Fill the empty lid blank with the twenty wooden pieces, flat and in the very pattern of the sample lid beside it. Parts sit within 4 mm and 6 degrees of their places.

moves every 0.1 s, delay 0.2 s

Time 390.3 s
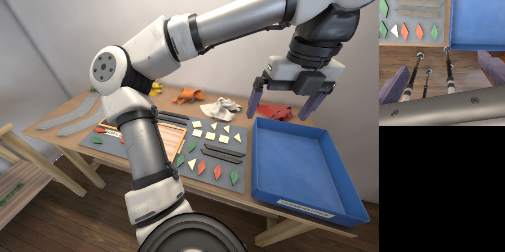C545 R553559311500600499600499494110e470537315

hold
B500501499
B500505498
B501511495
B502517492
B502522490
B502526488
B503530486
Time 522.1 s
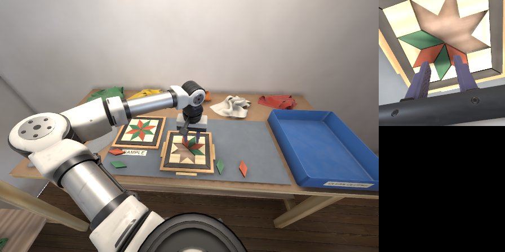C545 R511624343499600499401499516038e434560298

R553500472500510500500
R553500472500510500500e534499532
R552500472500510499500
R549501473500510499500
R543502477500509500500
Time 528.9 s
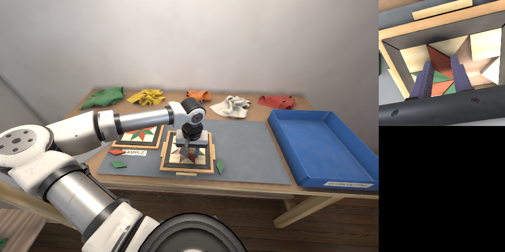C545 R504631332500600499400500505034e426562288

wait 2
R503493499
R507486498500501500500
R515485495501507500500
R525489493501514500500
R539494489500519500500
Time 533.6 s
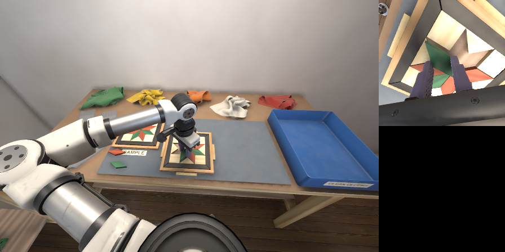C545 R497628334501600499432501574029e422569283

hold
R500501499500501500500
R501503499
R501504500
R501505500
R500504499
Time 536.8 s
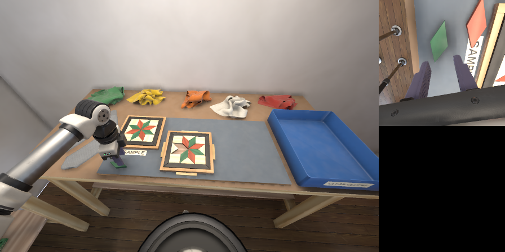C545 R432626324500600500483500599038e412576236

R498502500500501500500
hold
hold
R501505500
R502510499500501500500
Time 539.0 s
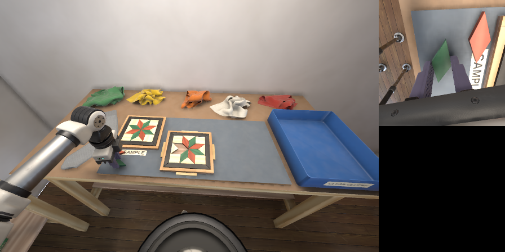C545 R431628324500600500487500599029e412576237

R546497516500504500500e500499533
R554499519500504500500
R557500520500505500500
R558500520500505500500
R558500520501505499500
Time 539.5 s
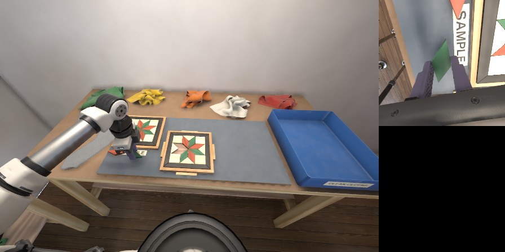C545 R453624332499600500494500600029e413574254

R557500520501504499500
R554500519500504499500
R547503516500504500500
R539505513500504500500
R526507509501503500500
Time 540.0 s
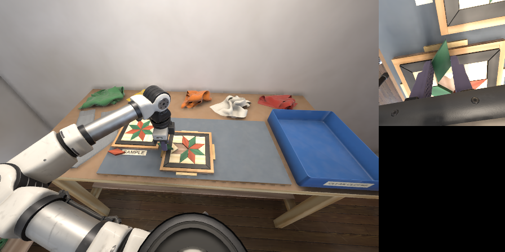C545 R484625343500600500503500600029e420572279

R515507506501502499500
R506505502
hold
hold
hold
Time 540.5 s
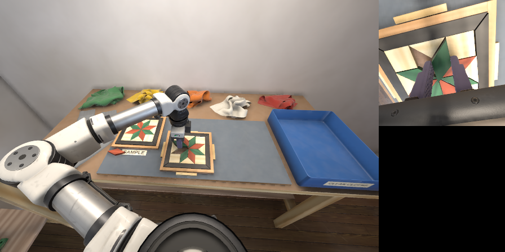C545 R492628345500600500506500600029e423573286

R501502500
R501503499
R501504499
R500505500
R500504501500501500500
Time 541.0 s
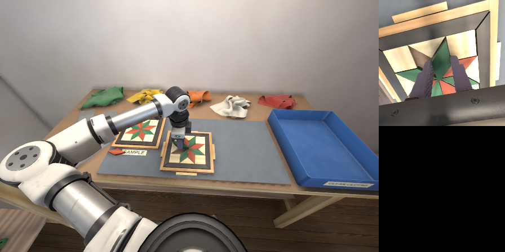C545 R492629345500600500506500600029e423573286

R499503501
R499502501
R500501501500500500505
hold
R500500500
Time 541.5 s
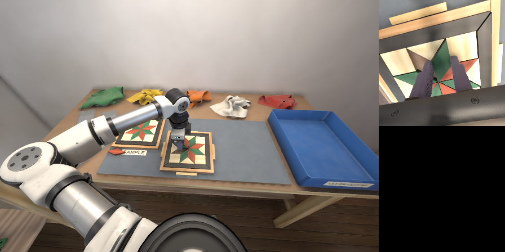C545 R492630346500600500507500600029e423574286

hold
hold
hold
R497493499
R492486499500499500473
R483485499500497500500
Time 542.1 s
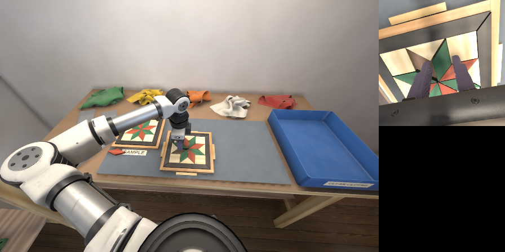C545 R492630346500600500507500600034e423573286

R474489498499495500500
R461494496499493500500e487502472
R449498495500491501500e486505466
R441500494500491501500
R438501494500491500500
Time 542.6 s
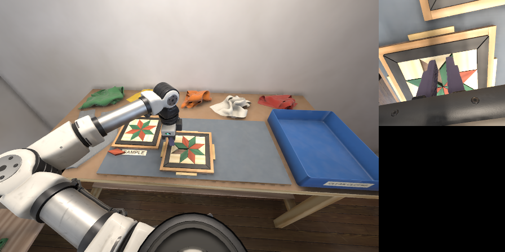C545 R478625344500600500499500600003e418573274

R437500494500491500500
R437500494500491500500
R438500494499491501500
R440501494499491501500
R448504495500491501500
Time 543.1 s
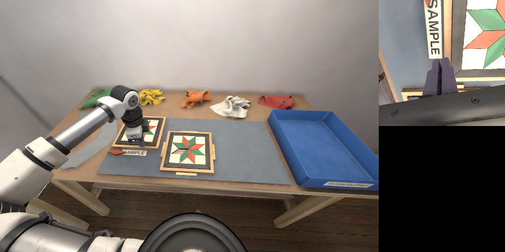C545 R446625341501600500482500598003e413574256

R458507496500492500500
R472509498500494500500
R484510499
R494507500500499501500
R498502500
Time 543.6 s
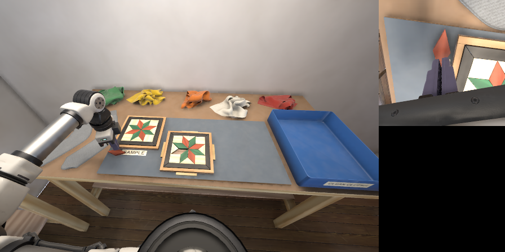C545 R424628339501600499469501595003e412576250

hold
hold
R501504500
R501508500
R501510500
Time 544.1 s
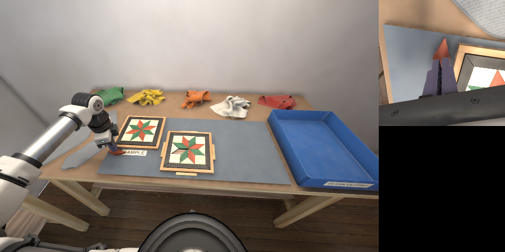C545 R423629339500600499469500595003e412576250

R500508499
R500505498
R499502497
R498500496
R497500495
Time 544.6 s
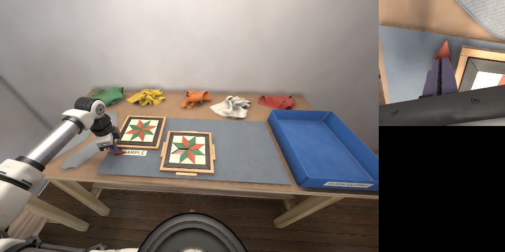C545 R423633338500600499469501595003e412578249

R497500495
R498500496
R499500497
R499499498500499500500
hold
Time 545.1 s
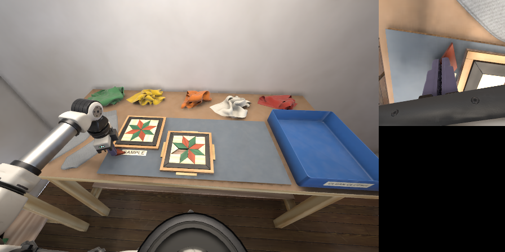C545 R422633336500600499469501595003e412578247

hold
hold
R500493501
R501486503
R503484505
R504488507500499500500
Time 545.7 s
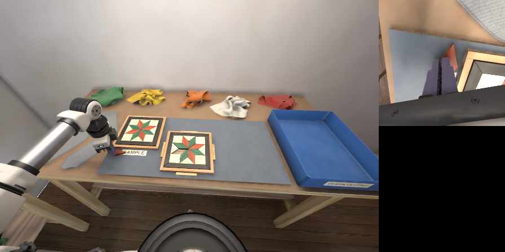C545 R422630336500600499468500595003e412576247

R503497506500498500500
R502505504
R501507502
hold
hold
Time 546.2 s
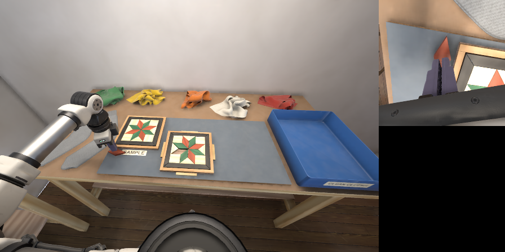C545 R423628339500600499466501594003e412575249

hold
R500505500
R501510500
R501511500e500509501
R500508500
R499504498
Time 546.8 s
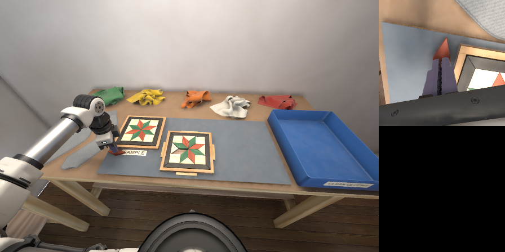C545 R423631339500600499466500594003e412577250

R498501497
R498501495
R498500495
R497500495
R497500496
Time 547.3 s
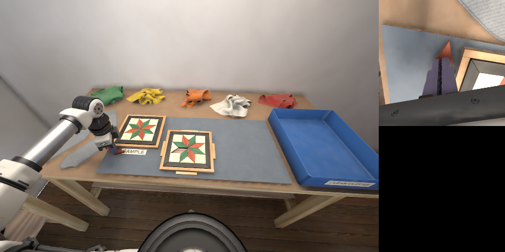C545 R422631337500600499466500594003e412577248

R499500497
hold
hold
R499500500
hold
hold
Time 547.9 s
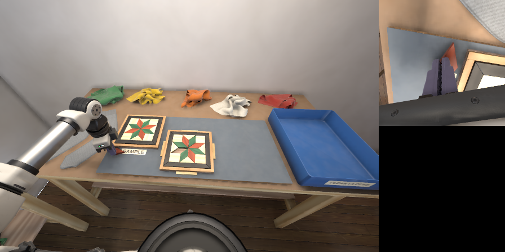C545 R422631336500600499466500594003e412577246

R501492501
R501485502
R502483504500499500500
R503488506500498500500
R503498506500498500500
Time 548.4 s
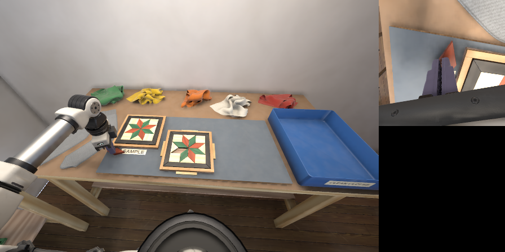C545 R422627336500600500466500594003e412574247

R502505504
R501506502
hold
hold
hold
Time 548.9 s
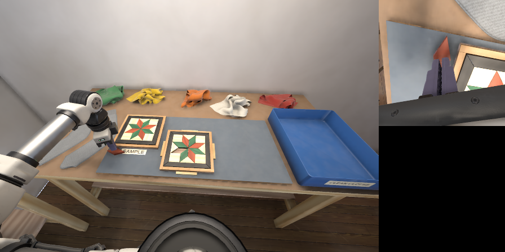C545 R423627339500600500464500593003e412574249

R500505500
R500510500500500499500
R500512500
R500509500
R500505498
R500501495
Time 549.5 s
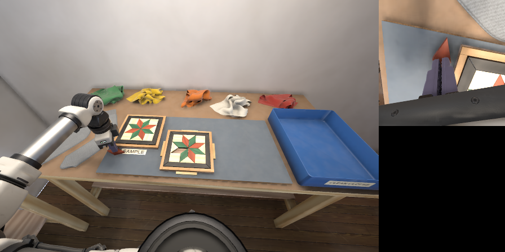C545 R423631339501600499464501593003e412576249

R499500493
R499500494
R500500497
hold
R500500499
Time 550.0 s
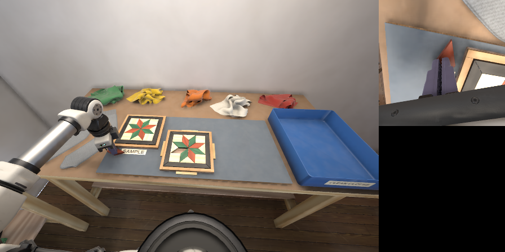C545 R423631336500600500464501593003e412577247

hold
hold
hold
R499492501
R498485501500500500529
R496482502500501500500
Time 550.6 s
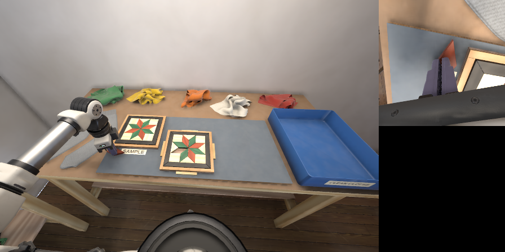C545 R423630336501600499464501593003e412576246

R495486503500502500500
R495495503500503500500
R497503502
R498505501500501501500
hold
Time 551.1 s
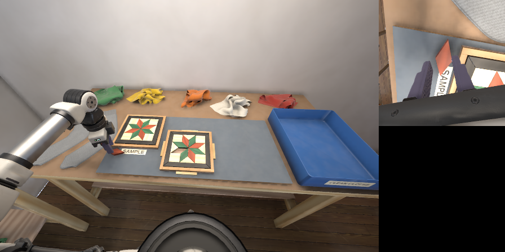C545 R421625337501600500467501594032e412574247

hold
hold
R501505500500501499500
R501511500
R500514500
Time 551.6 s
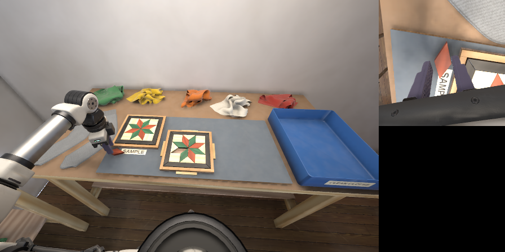C545 R421627337500600500468500595032e412574248

R500511500
R500507500
R500504500
R500502500
R500501500
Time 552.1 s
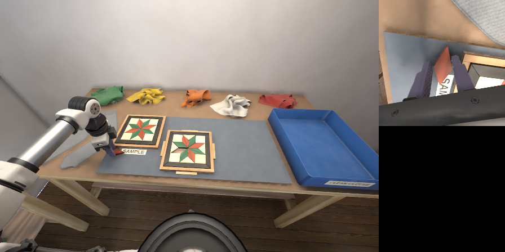C545 R421631337500600500468501595032e412577247

R500501500500500500494
hold
hold
hold
hold
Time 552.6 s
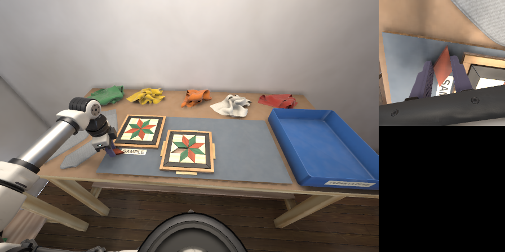C545 R421632337500600500468501595029e412577247

R500500500500500500497
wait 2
R500489500
R502479500
R511478500500497500500
R525485500500494500500
R540492500500492500500
R552497500500491500500
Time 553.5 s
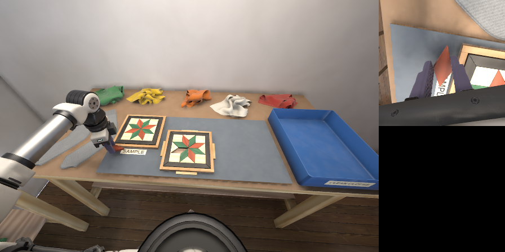C545 R426624337500600500464500593029e412573248

R560499500500491500500
R564500500500491500500
R565500499500490500500
R564500499500490499500
R563500499500491499500
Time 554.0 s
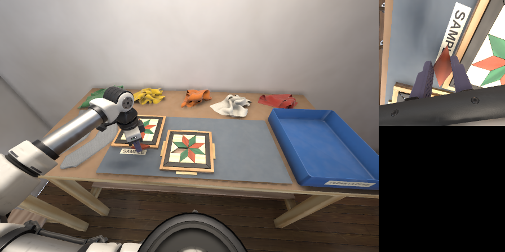C545 R460623337499600500448500585029e414569258

R560500500500491499500
R553502500500491499500
R543505499500491499500
R529507499500494499500
R517507500501496500500
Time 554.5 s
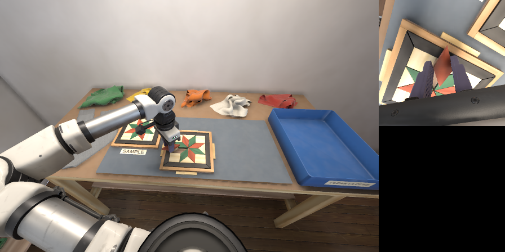C545 R485624337500600499436500577029e419566275

R507505500
hold
R500500500500500499500
hold
hold
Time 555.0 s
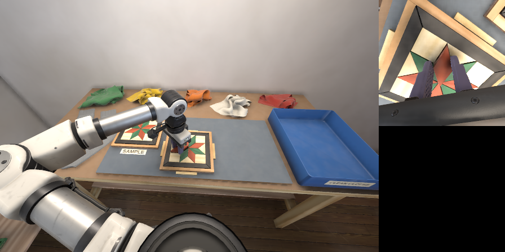C545 R490626337500600500433500574029e420566278

R500501500
R500503500499500500500
R500504500
R500505500
R500504500
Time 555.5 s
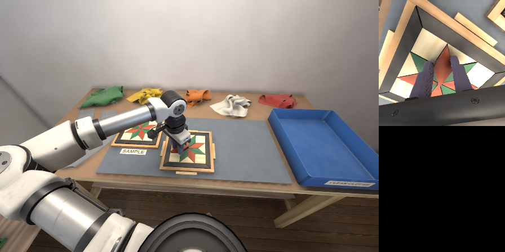C545 R490627337500600499433501574029e420566278

R500503500
hold
R500501500
hold
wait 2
R500500500500500500505
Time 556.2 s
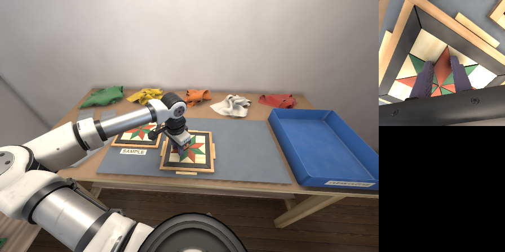C545 R490629337500600499433501574029e420567279

hold
hold
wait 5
R500491500
R501479501500500500540
R509464507501500500540
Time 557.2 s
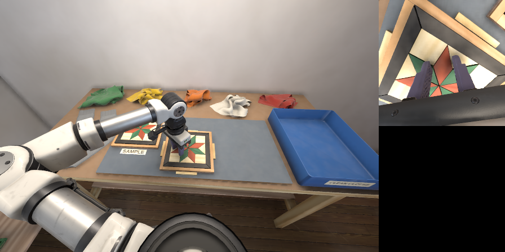C545 R490626337500600499433501574034e421566278

R519454514501500501540
R529448520500500501540
R534448523499499500540e528474535
R533453523500499500540e529478533
R529460520500500500536
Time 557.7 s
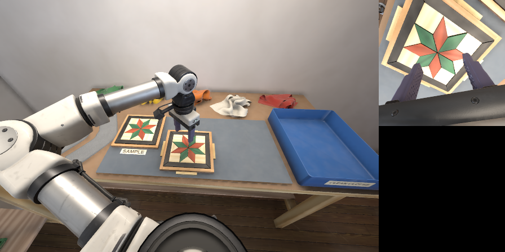C545 R501604344500600500433500574074e429554289

R521472514
R514483509
R506493505
hold
R500500500
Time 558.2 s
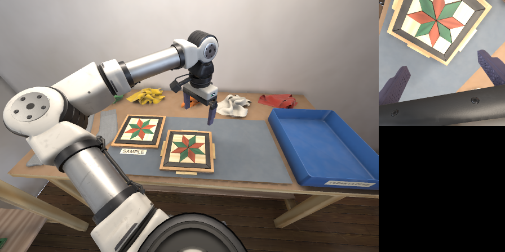C545 R511591351500600500433500574110e439548298

hold
hold
hold
hold
hold
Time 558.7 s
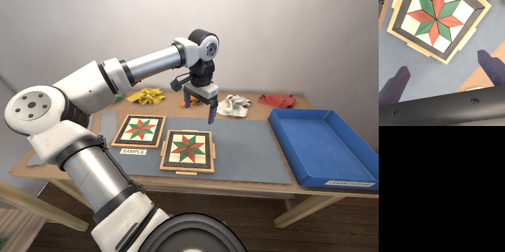C545 R511591351500600500433500574110e439548298

hold
hold
hold
hold
hold
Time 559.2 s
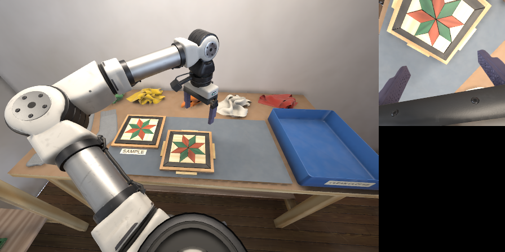C545 R511591351500600500433500574110e439548298

done
